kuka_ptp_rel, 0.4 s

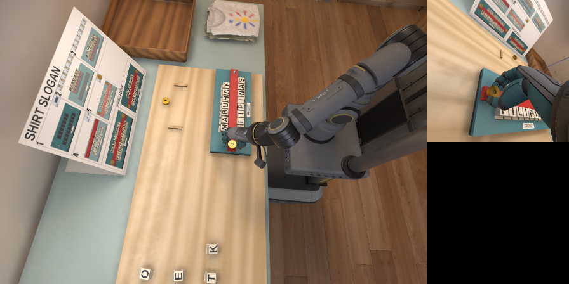R joints 5 -2 41 123 -42 48 88, 409 150 60, -1 1 -100, 89 -45 -1, 21, tips 13 23 104, 20 57 105, 6 56 106. Torso joints 358. Base. Camera 498 425 739, -4 -38 -93, -100 -7 7

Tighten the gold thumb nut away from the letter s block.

PTP_REL {A1 -9.33, A2 20.28, A3 -2.98, A4 -21.15, A5 2.56, A6 33.91, A7 37.60}
GRIP(6.2)
